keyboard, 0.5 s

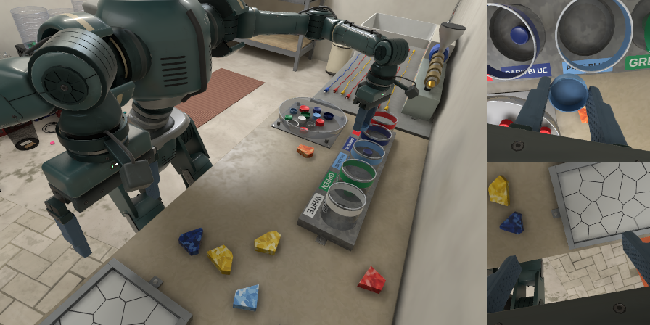R -148 329 266, 0 100 0, -52 0 -85, 110. L 375 436 727, -1 100 0, -76 -1 -65, 39. Base. Camera 585, 5 64 77, 100 -7 0

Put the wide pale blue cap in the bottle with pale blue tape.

L> d21 f67 s45 q8 x3
